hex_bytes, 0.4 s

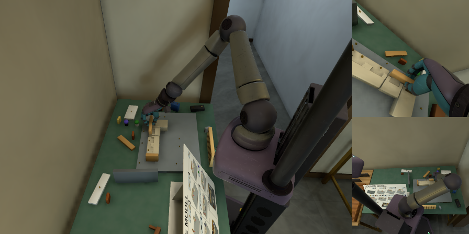R -97 809 820, 0 100 0, -100 0 0, 10, tips 16 34 124, 25 59 125, 6 59 125, -10 43 56, -22 41 51. Base. Camera 889, 3 68 73, 100 -4 0

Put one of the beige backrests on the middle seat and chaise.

7F780586D7D081C82AFFF800800800800800800800800800800800800800800800800800800
